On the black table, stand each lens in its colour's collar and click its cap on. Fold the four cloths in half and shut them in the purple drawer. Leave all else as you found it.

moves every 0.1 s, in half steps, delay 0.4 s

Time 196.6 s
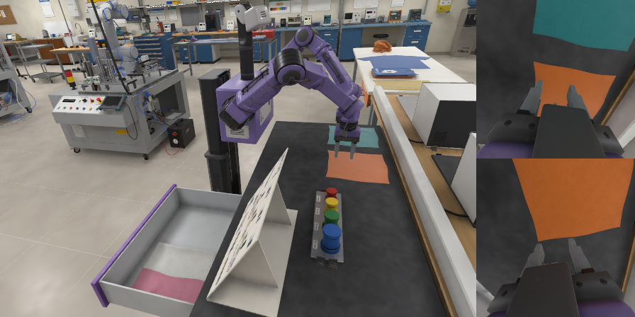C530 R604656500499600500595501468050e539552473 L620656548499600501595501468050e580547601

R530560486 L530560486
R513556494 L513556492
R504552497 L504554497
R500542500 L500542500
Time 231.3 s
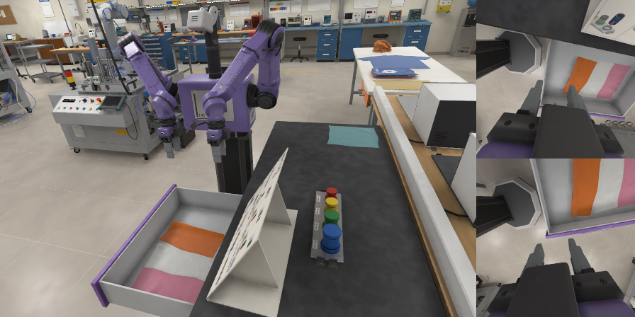C530 R425637497500600499472499404050e386538555 L474637483500600499472499404050e528534523

B499500538
L501502496 B500500543
B500500549
R502498502 B500500555
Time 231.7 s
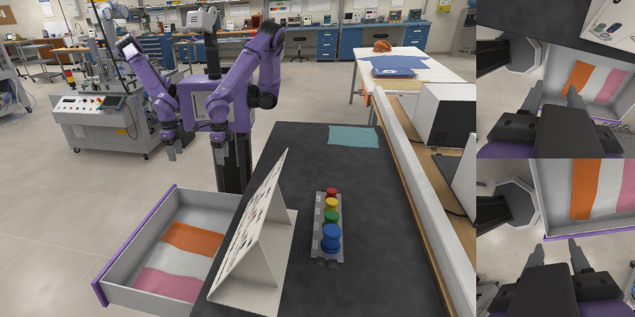C530 R429638493500600500476500403050e387538550 L478638481500600500476500403050e530534525

B500500561
L502500502 B500500565
B500500569
B500500573
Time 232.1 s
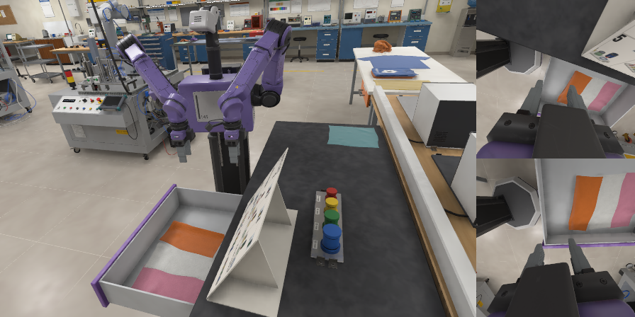C530 R440638489500600500488500401050e392538540 L491638482500600500488500401050e537534532

B500500578
R502500502500498500500 B500500581
B500500583
B500500585
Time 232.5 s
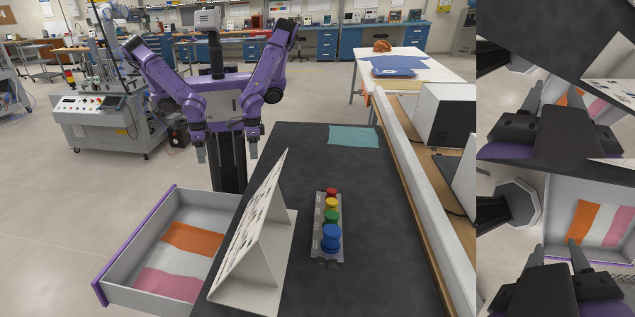C530 R459638485500600500506500400050e402538527 L509638488500600500507500400050e546534545

B500500588
L500498502 B500500590
B500500590
B500500590
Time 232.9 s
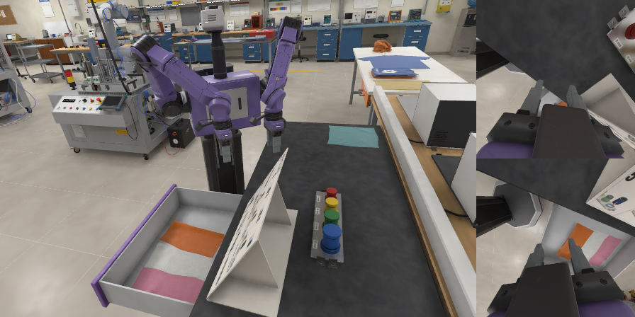C530 R482638484500600500529500404050e417538512 L531638499500600500529500404050e554534563

B500500590
B500500590
B500500588
B500500586
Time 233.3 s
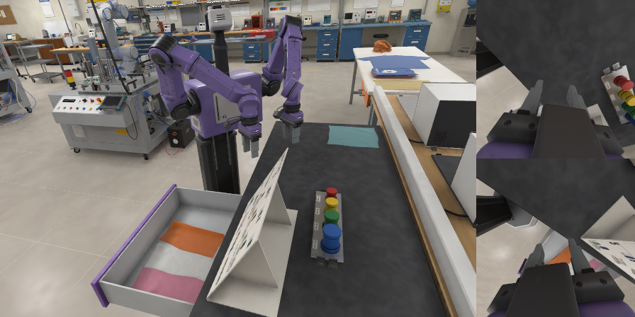C530 R508638490500600500553500415050e438538501 L551638517500600500552500415050e557534585

B500500584
B500500581
B500500578
B500500574
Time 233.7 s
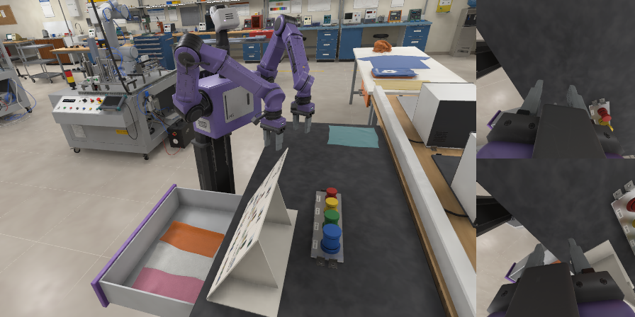C530 R531638503500600500573500431050e461538495 L566638539500600500572500431050e554534606

B500500570
L500500498 B500500566
R500500498 B500500561
B500500556
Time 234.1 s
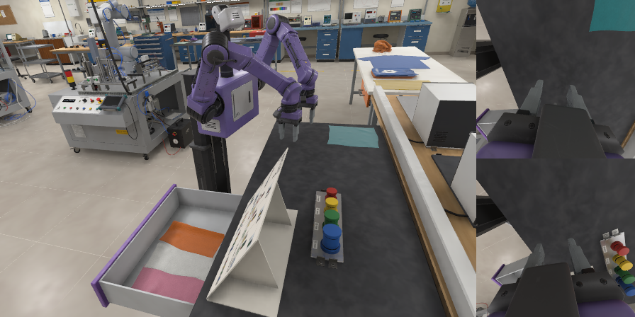C530 R548638519500600500587500450050e482538495 L574638562500600500586500449050e547534625

B500500550
B500500544
B500500538
B500500531
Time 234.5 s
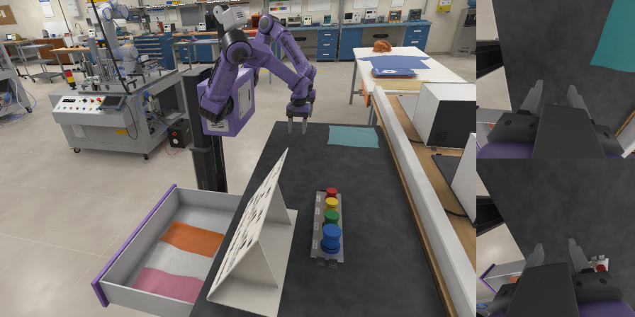C530 R560638534500600500595500468050e499538498 L577638582500600500594500467050e538534639

L500500498 B500500525
R498500498500502500500 B500500519
B500500512
L500500498 B501500505
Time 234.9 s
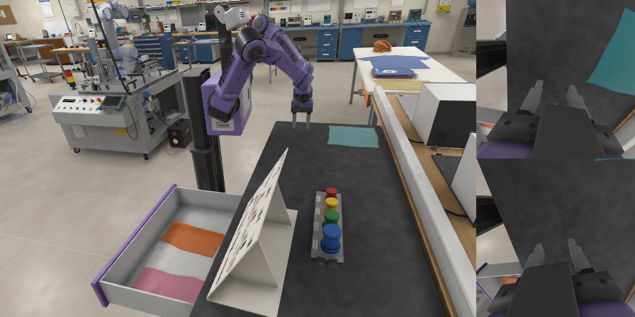C530 R566638546500600500598500480050e511538502 L576638596500600500598500480050e531534647

R500500498 B508500501
B523500500
B539500499
B549500499
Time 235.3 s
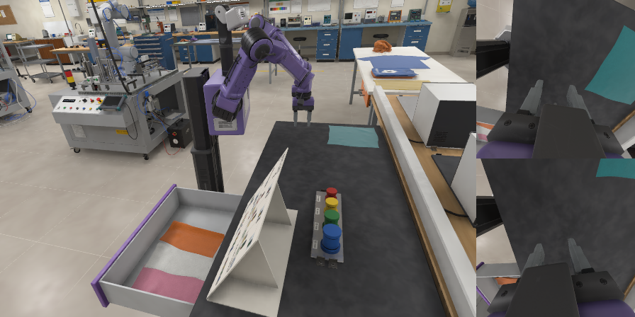C530 R568638552500600500599500486050e515538505 L576638602500600500599500485050e527534650

B552500499
B547500499
B534500499
B516500500
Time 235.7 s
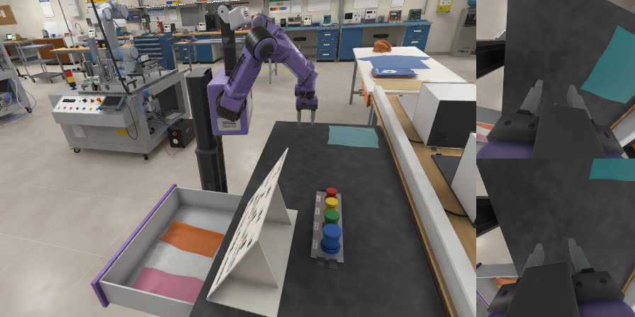C530 R575637551501600500599499485050e523538504 L582637601501600500599499486050e535534649

hold
hold
hold
hold
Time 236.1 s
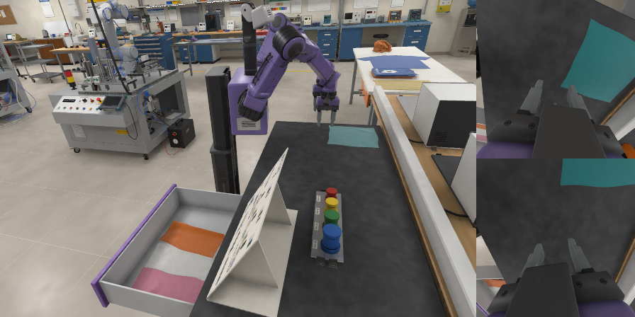C530 R596639548499600500599501485050e542538502 L604638598499600500599501485050e554534646

hold
hold
hold
hold
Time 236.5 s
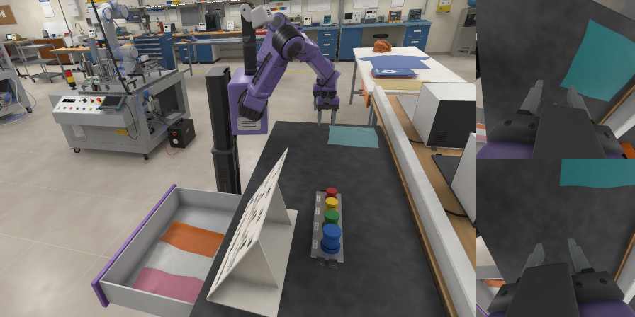C530 R595638548500600500599500485050e543538501 L602638598500600500599500485050e555534646

hold
hold
R530514514500504500500 L536514513500504500500
R558526528500508500500 L570526527500508500500
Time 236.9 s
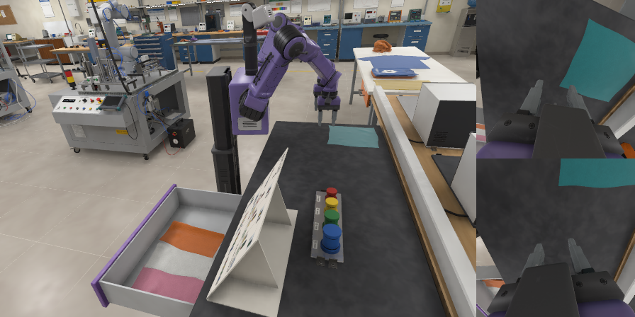C530 R596638548500600500599500485050e543538501 L603638598500600500599500485050e555534646

R585540543500510500500 L602540538500510500500
R598546549500512500500 L619546544500512500500e582552511
R602548550500512500500 L621550546500512500500e583558513
R600546549502512498500 L620548546500512500500e581564515
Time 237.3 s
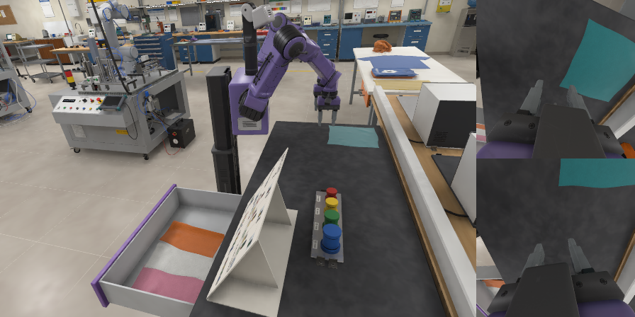C530 R596638548500600500599500485050e543538502 L604638598500600500599500485050e555534646

R598546549502512498500 L617546544500512500500e578568511
R598546549502512498500 L620546546500512498500e574572510
R600546551500512498500 L621548546502512498500e572578506
R598548549500512498500 L617550544502512498500
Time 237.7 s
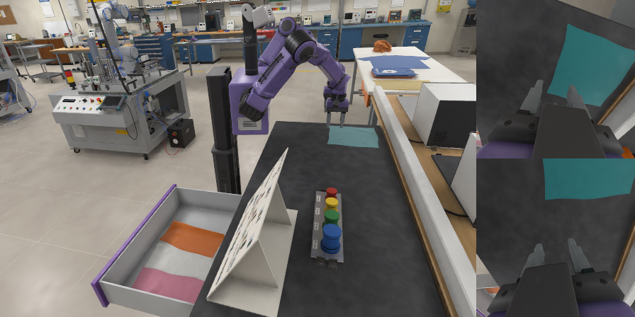C530 R610644555499600499598501479050e555544510 L620644604499600500598500480050e567541647

R580554539 L594554537
R556560528502506498500 L566560527
R539566519 L543566518
R530568516 L532568514
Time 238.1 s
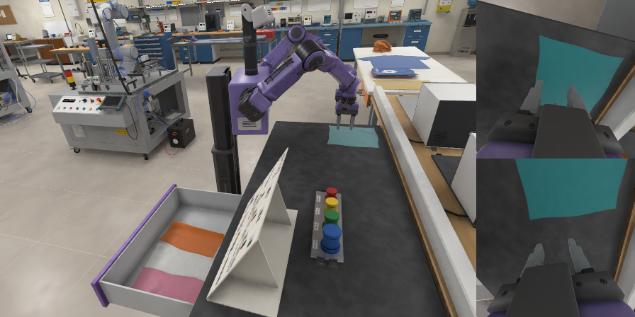C530 R624651562499600500596501473050e566554519 L638651611499600500596501473050e579552649

R528570514 L528570514
R526568515 L526568515
R519552509 L520550511
R511530507 L511530507
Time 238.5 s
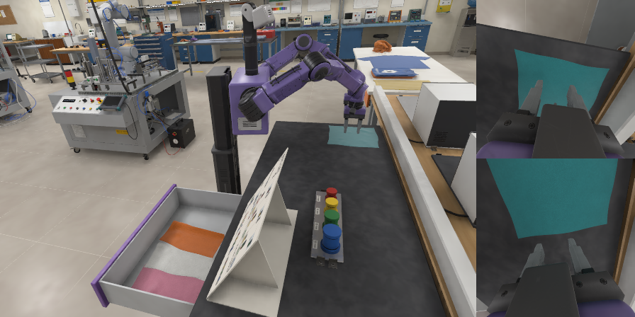C530 R635660567499600500595501470050e573566526 L651660616499600500595501470050e587562648

hold
hold
R500500500
hold
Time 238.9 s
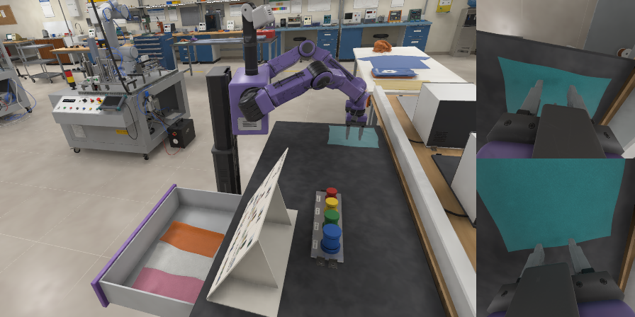C530 R639670569500600500595500469050e577575529 L655670618500600500595501470050e591570647

hold
R500508500 L500508498
R500518500 L498516498
R500526500 L498526498
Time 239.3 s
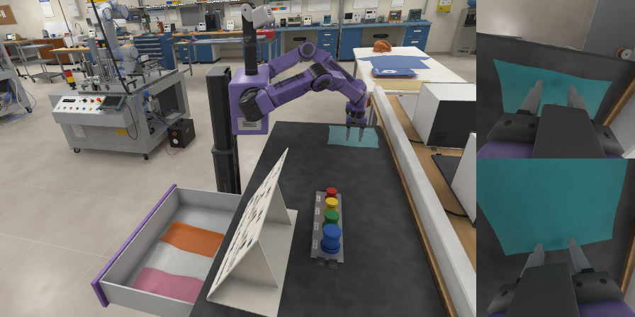C530 R640672570500600500595500469050e577577530 L655672618500600500595500470050e591571647

R500530498 L500528500
R500526498 L500526500
R500518498 L500520500
R500514500 L498514500
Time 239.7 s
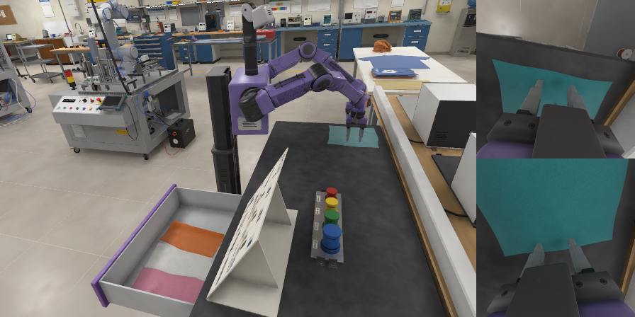C530 R640673570500600500595500469050e578577530 L655673618500600500595500470050e591571647

R500512500 L500510500
L500508500
hold
hold
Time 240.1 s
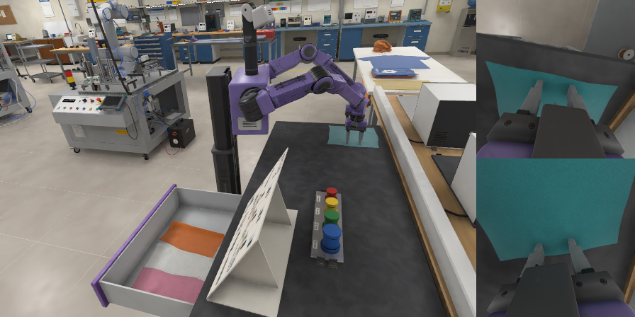C530 R640677569500600500595500469050e578580531 L655677618500600500595500470050e592574646

hold
R500506500500500500494 L500506500500500500494
Le501506510
hold
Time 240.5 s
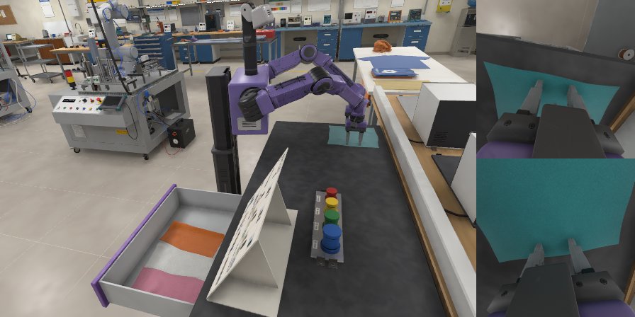C530 R640677569500600500595500469050e579581531 L655677618500600500595500470050e593574646

hold
hold
hold
hold
R500506500500500500496 L500506500498500502496
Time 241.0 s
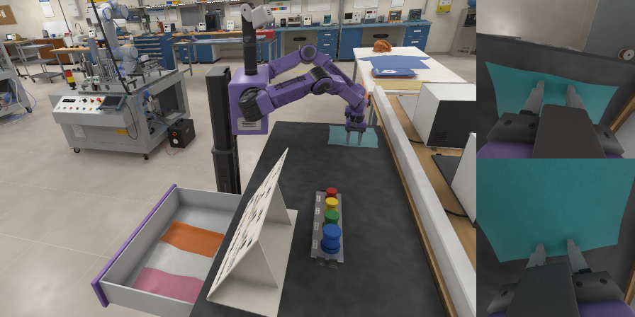C530 R640677570500600500595500469044e579580531 L655677618500600501595500470045e593575646

hold
hold
L500506500500500500500
R502506500500500500494 L500506500500500500495
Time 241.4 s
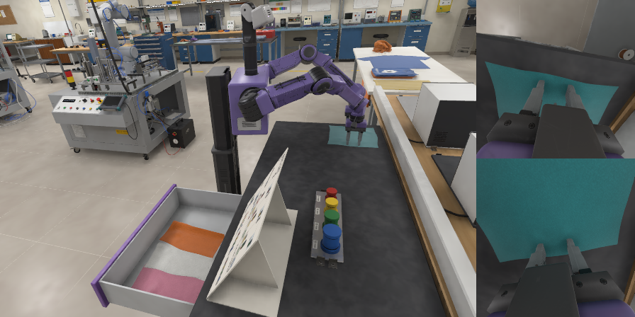C530 R640677570500600500595500469044e578580531 L655677618500600501595500470043e593575647

hold
hold
hold
R502506500500500500496 L500506500500500500495
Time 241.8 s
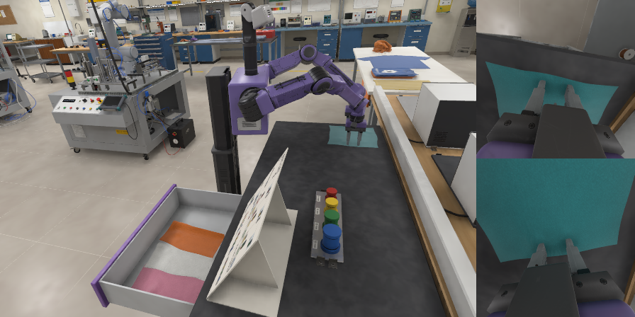C530 R640677570500600500595500469035e578580531 L655677618500600500595500470036e593575647

hold
hold
hold
R502506500500500500494 L502506500500500502495
hold
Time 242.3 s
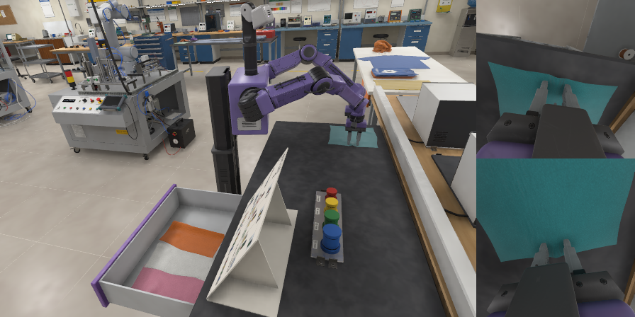C530 R640677570500600500595500469032e578580531 L655677618500600500595500470032e593575647

hold
hold
hold
R502506500500500500495 L502506500500500500496
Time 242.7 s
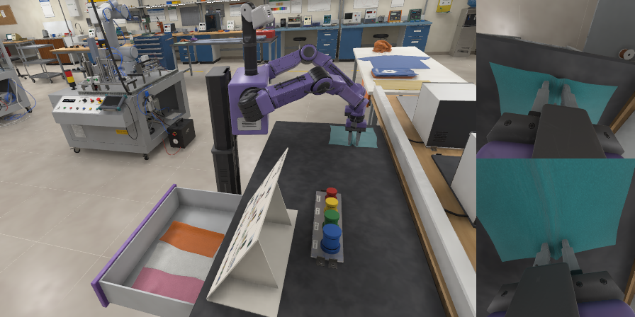C530 R640677570500600500595500469026e578581531 L655677618500600500595500470027e593575647

hold
hold
hold
R502506500500500500495 L500506500498500500495
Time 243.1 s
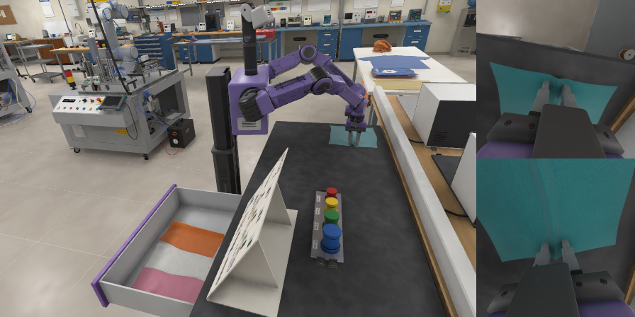C530 R640677570500600500595500469022e578581531 L655677618500600500595500470023e593575647

hold
hold
hold
R500506500500500500495 L500506500500500502495
hold
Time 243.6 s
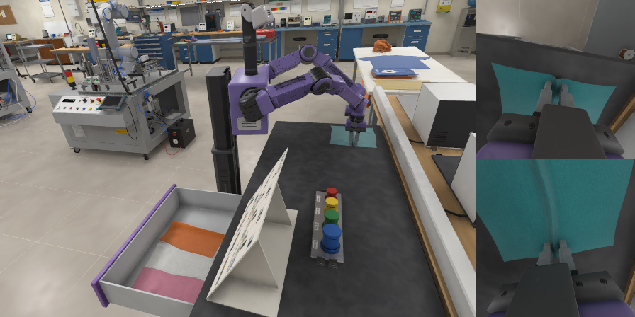C530 R640677570500600500595500469018e578581531 L655677618500600500595500470018e593575647

R500506500500500500493 L502506500500500500493
R502506500500500502493 L502506500500500500493
L500506500500500500495
hold
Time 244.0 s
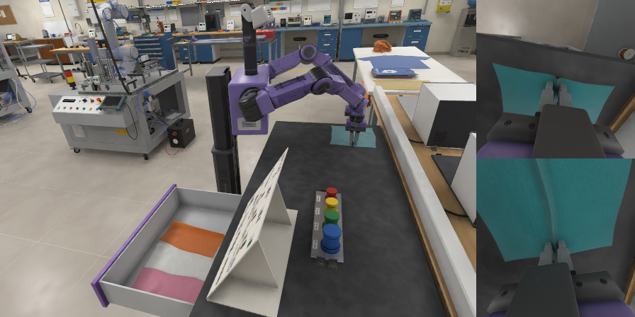C530 R640677570500600500595500469013e578581531 L655677618500600500595500470013e593575647

hold
hold
R502506500
hold
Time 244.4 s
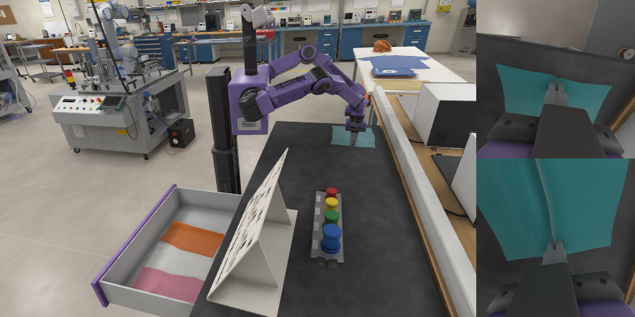C530 R640677570500600500595500469003e579581531 L655677618500600500595500470003e593575647

hold
hold
hold
hold
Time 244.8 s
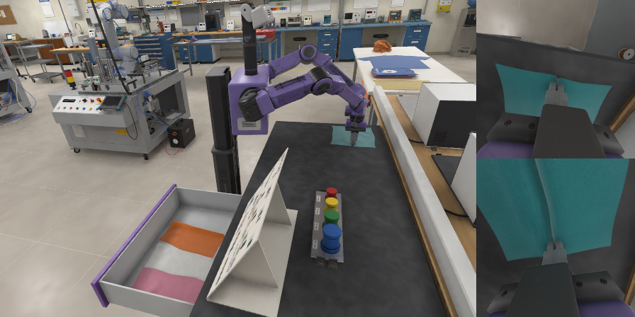C530 R640677570500600500595500469003e579581531 L655677618500600500595500470002e593575647

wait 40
R502496500 L500496500
R502486500 L500486500
R502476500502500500495 L500476500
R500466500 L500466500
R498454500 L498454500
R498444500 L498444500
R500436500 L500436500
R500434500 L500434500
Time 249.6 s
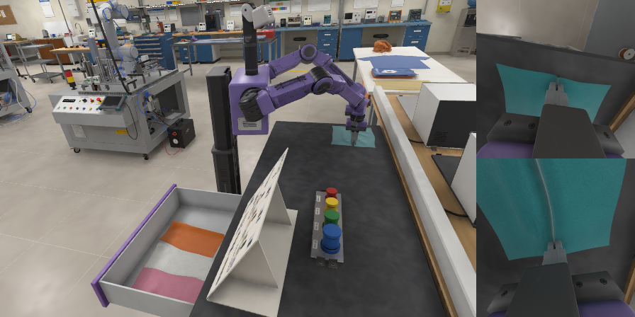C530 R640676570500600500595500469002e578580531 L655676618500600500595500470002e592574647

R500432500 L500430500
R500430500 L500430500
R500430500 L500430500
R500430500 L500432500
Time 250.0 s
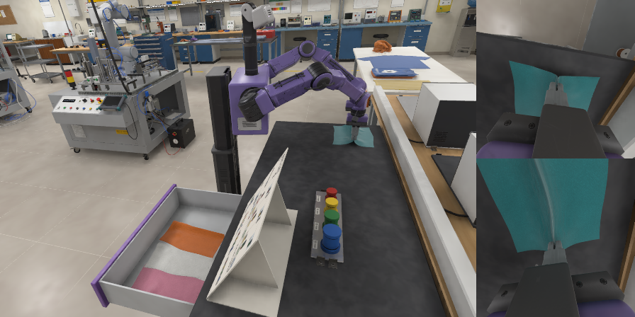C530 R640669570500600501595500469002e577575530 L655669618500600500595500470002e590569648

R500430500 L500432500e483474510
R496434499498498500500 L496434499
R481448491e481464478 L479448493500498500500
R461464483500494500500e475454469 L458464488500496500500
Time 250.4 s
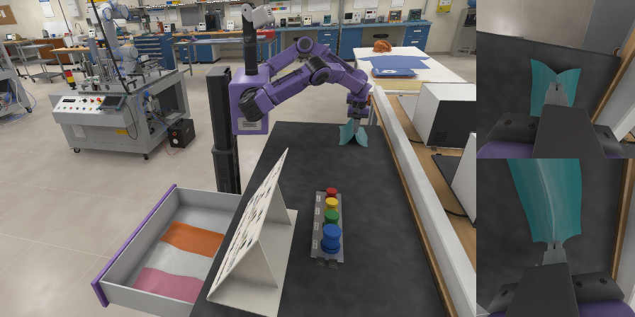C530 R640658570500600501595500469002e575569529 L655658618500600500595500470002e587564649

R444478476500494500500e470446460 L441478482500494500500
R435484471500492500500 L432484477500494500500
R431486471500492500500 L428486478500492502500
R431486471500492502500 L428488478500492502500
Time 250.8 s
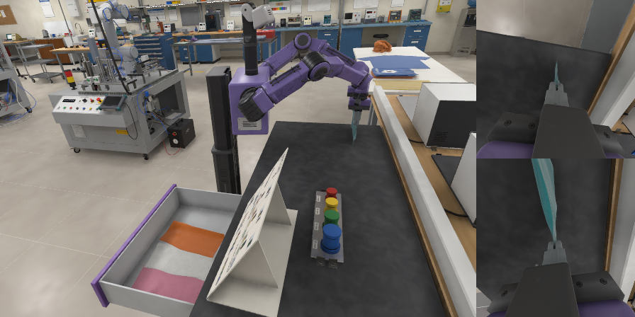C530 R639648569500600500595500470002e572564528 L655648618500600500595500470002e585559650

R433486471500492502500 L428488478
R433488471500492502500 L428490478500494500500e460462502
R433488471498492500500 L428490478500494500500e460464502
R431488471498492500500 L426488478500492500500e460466502
